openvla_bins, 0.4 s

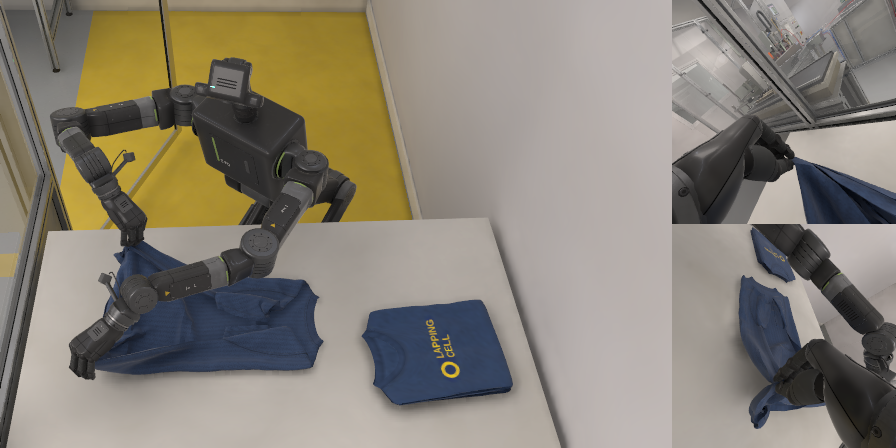R -522 34 1874, -13 71 69, 83 46 -31, 0, tips 13 41 125, 22 51 126, 3 51 126, -13 47 121, -27 49 109. L -579 328 1654, -31 80 51, 64 -23 73, 0, tips 13 -39 125, 22 -51 126, 4 -51 126, -13 -47 122, -28 -49 109. Base. Camera 2465, 8 -65 -76

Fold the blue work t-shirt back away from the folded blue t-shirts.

126 125 133 128 129 129 0 128 128 128 128 128 128 128 128 128 128 128 128 128 128 128 132 125 123 128 128 128 0 128 128 128 128 128 128 128 128 128 128 128 128 128 128 128 128 128 128
